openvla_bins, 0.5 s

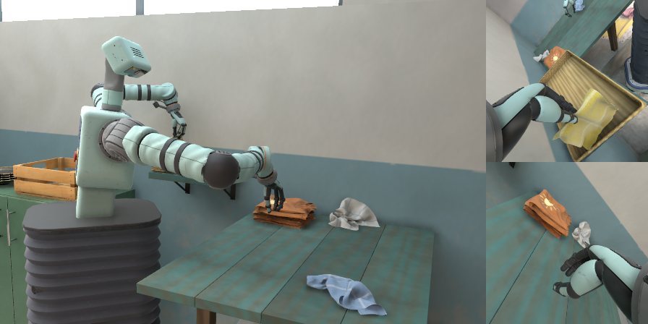R 98 152 1479, -2 99 16, 66 -11 75, 23, tips 13 22 104, 18 57 106, 4 57 105. L -301 -112 2033, -25 93 25, -88 -33 35, 0, tips 12 -33 106, 19 -43 106, 3 -41 107. Base. Camera 1324, 3 -99 -16

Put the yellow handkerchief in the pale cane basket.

128 128 128 128 128 128 72 128 128 128 128 128 128 128 128 128 143 149 124 137 125 146 1 128 128 128 128 128 128 128 128 128 128 128 128
